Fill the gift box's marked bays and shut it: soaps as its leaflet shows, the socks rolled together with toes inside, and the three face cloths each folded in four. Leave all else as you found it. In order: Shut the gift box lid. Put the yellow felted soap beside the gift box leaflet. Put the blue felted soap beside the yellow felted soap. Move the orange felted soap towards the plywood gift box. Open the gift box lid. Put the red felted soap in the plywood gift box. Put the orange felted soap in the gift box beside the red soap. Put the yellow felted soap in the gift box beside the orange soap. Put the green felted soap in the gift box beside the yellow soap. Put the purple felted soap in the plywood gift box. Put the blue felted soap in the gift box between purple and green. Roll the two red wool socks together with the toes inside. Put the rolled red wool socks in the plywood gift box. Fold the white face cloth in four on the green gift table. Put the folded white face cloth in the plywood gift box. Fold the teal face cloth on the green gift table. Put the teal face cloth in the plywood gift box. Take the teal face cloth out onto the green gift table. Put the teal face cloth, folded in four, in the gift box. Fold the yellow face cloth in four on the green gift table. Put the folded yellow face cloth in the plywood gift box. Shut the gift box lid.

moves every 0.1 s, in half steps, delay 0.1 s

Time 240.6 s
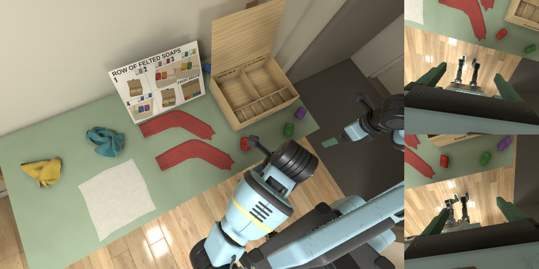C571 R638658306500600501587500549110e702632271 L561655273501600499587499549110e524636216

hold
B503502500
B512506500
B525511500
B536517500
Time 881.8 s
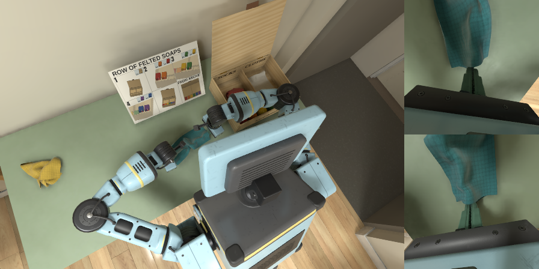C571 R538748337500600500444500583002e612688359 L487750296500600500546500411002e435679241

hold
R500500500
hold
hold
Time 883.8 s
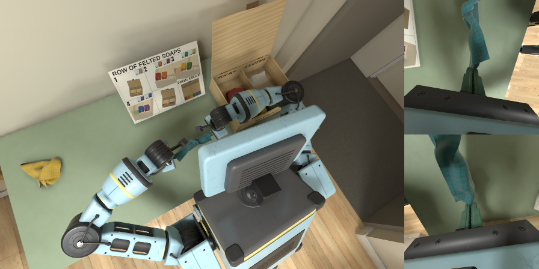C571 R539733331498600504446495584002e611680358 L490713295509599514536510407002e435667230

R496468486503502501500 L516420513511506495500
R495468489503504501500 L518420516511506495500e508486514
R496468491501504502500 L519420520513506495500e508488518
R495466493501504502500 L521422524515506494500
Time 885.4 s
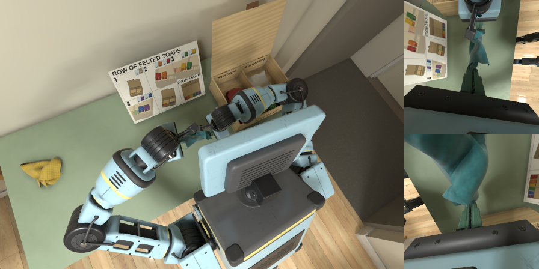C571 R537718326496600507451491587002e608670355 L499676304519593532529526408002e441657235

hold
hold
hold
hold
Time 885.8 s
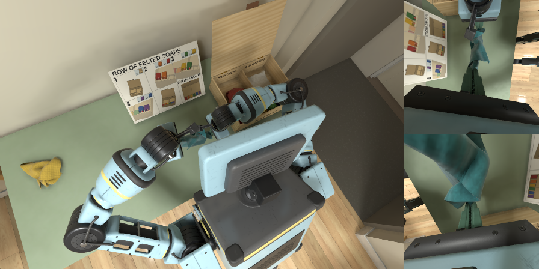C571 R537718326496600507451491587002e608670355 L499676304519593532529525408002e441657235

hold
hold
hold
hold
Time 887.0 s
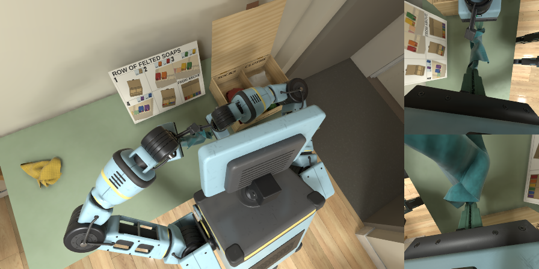C571 R536718326495600507451491587002e608670355 L500676304519593532529526408002e441657235

R494514500493500525500 L526480521503504503500
R492516501491498530500 L532476525505504502500e517492541
R491514499490498532500 L534474529505504502500e520492543
R489514500490500532500 L532478530505506502500
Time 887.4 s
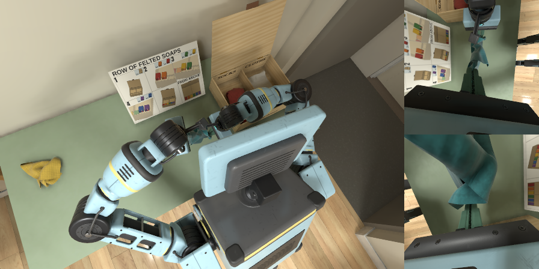C571 R535721326475597502453486587002e616676357 L506671309519592534526529408002e445654241

R490512502492500532500 L534480529506506504500
R490512502492498532500 L534480529506504504500
R489512500490498532500 L534482529506504504500
R488512498487498531500 L535482531506506504500
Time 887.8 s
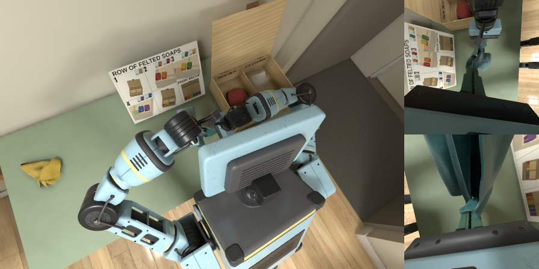C571 R533723326455589496456481588002e627685359 L512668315518591537522533408002e451651249

R487512499489498531500 L535482531506506504500
R485510500488498529500e540538496 L535484531506504504500
R488508498490498524500 L527488523505504502500
R493508499494500516500 L518490516
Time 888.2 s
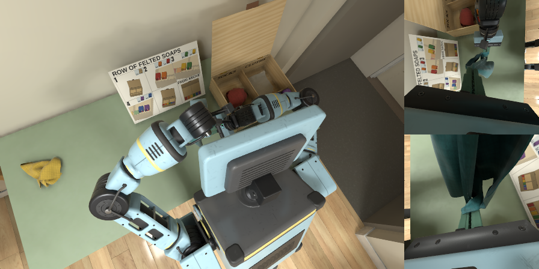C571 R529724326433573488460478589002e637695359 L521665323516590540516538409002e458647255

R496508500 L508494508503500501500
R497508499500500500500
hold
hold
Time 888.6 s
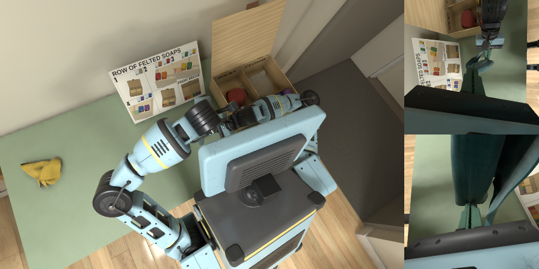C571 R528725326429569486461477589002e640698358 L523664324515590541516539409002e460646257

hold
hold
hold
hold
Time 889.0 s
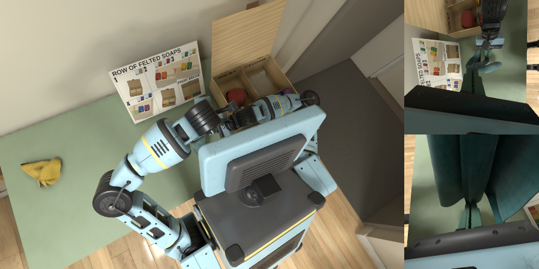C571 R528725326428568486461477589002e640698358 L523664324515590541516539409002e460646257

hold
hold
hold
hold
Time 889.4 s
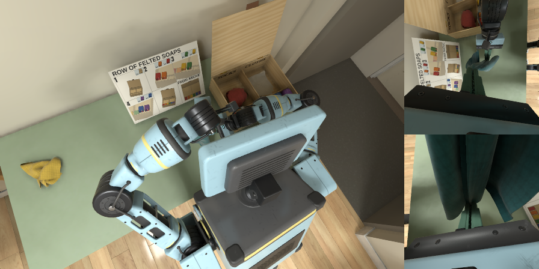C571 R528725326428568486461477589002e640698358 L523664324515590541516539409002e460646257

hold
hold
hold
hold
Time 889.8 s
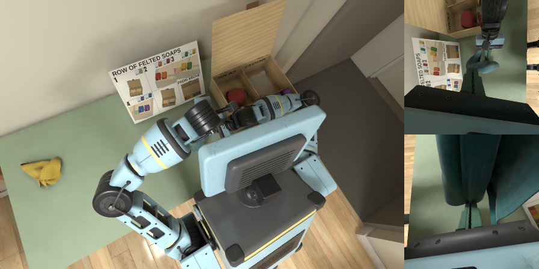C571 R528725326428568486461477589002e640698358 L523664324515590541516539409002e460646257

hold
hold
hold
hold
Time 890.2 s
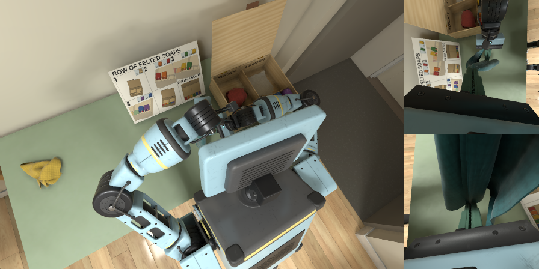C571 R528725326428568486461477589002e640698358 L523664324515590541516539409002e460646257

hold
hold
hold
hold
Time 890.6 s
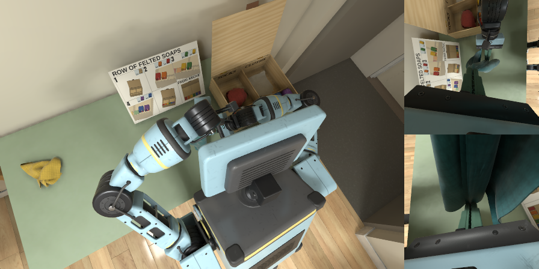C571 R528725326428568486461477589002e640698358 L523664324515590541516539409002e460646257

hold
hold
hold
hold
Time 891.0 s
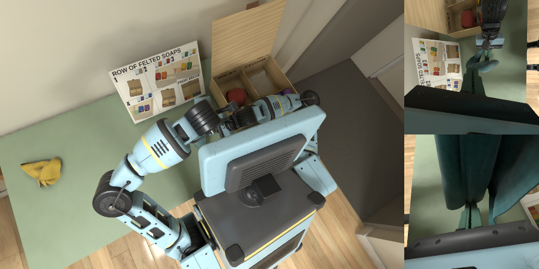C571 R528725326428568486461477589002e640698358 L523664324515590541516539409002e460646257

hold
hold
hold
hold
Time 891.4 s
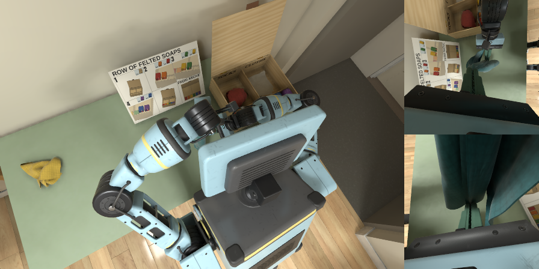C571 R528725326428568486461477589002e640698358 L523664324515590541516539409002e460646257

hold
hold
hold
hold
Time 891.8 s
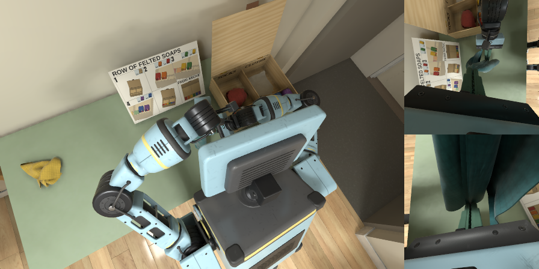C571 R528725326428568486461477589002e640698358 L523664324515590541516539409002e460646257

hold
hold
hold
hold
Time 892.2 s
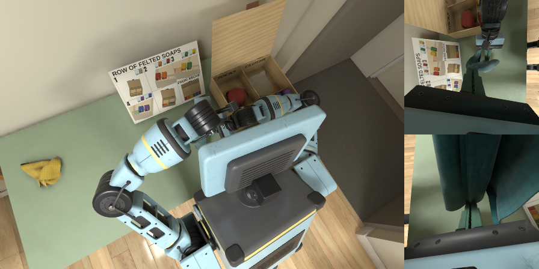C571 R528725326428568486461477589002e640698358 L523664324515590541516539409002e460646257

hold
hold
hold
hold
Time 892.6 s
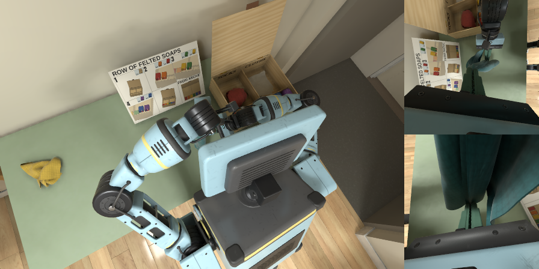C571 R528725326428568486461477589002e640698358 L523664324515590541516539409002e460646257

hold
hold
hold
hold
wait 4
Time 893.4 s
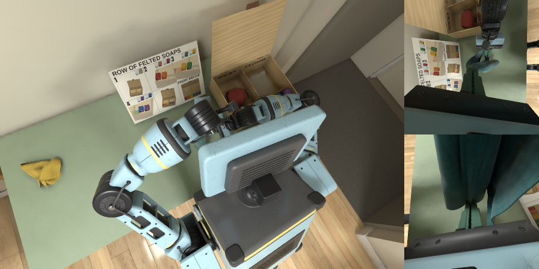C571 R528725326428568486461477589002e640698358 L523664324515590541516539409002e460646257

hold
hold
hold
hold
R504506500503500488500 L486500488497500497500
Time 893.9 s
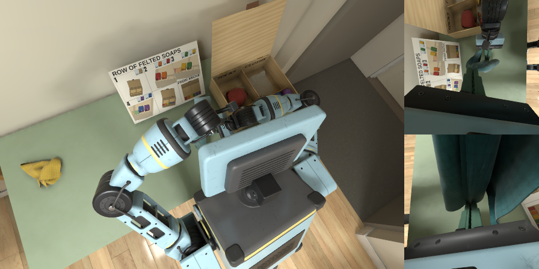C571 R528725326428568486461477589002e640698358 L523664324515590541516539409002e460646257

R510506502507500480500 L472508475494498496500
R513500501511502474500 L457514466490496498500
R515492500513502469500 L450520458488494498500
R518486501514502466500 L449524456487494499500
